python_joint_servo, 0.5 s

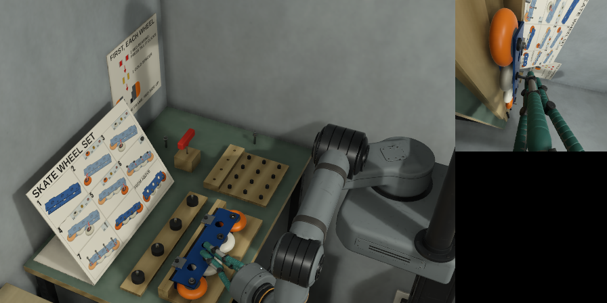R joints -35 -57 93 101 -93 92 21, 446 230 84, 91 -40 -12, 39 72 57, 10. Torso joints 896. Base. Camera -27 1135 1304, 32 -68 -66, -90 -43 1
arm.servo_j([-0.617, -0.995, 1.628, 1.771, -1.628, 1.603, 0.370])
arm.gripper.move(0.010)
torso.move(0.896)
base.move(0.000, 0.000, 0.000)

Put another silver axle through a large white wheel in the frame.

arm.servo_j([-0.628, -0.978, 1.678, 1.713, -1.635, 1.611, 0.359])
arm.gripper.move(0.005)
